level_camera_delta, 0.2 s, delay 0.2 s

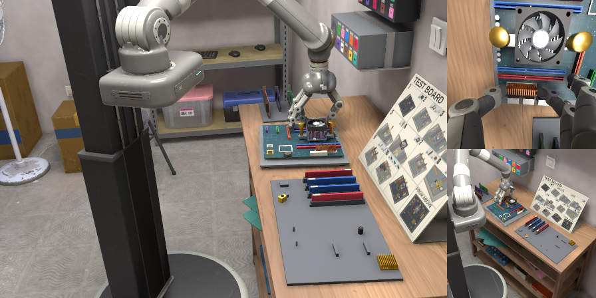R 283 658 1475, 2 100 0, -100 2 6, 52, tips 0 -39 175, 30 95 176, 0 37 177, -30 95 176. Base. Camera 717, -3 46 89, 100 7 0

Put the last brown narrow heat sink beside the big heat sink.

R499517500500500500485t500539485i500501500m500445474r500500500 B500500500
